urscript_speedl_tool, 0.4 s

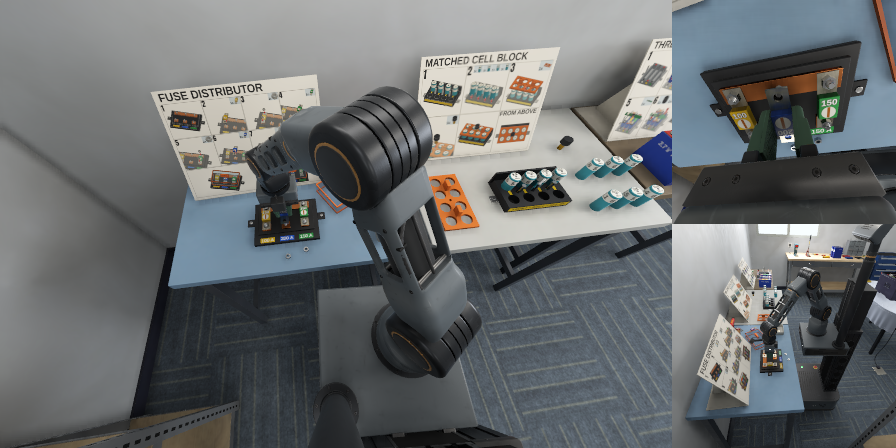R -146 590 388, 0 100 -1, 99 0 14, 22. Base. Head -4 60. Camera 649, 0 87 50, 100 0 0

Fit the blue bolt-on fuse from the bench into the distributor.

speedl(in_tool([-0.002, 0.000, 0.033, 0.00, 0.00, 0.00]), a=5)
rq_move(255)
set_base([0.000, 0.000, 0.000])
set_head([0.00, 0.00])
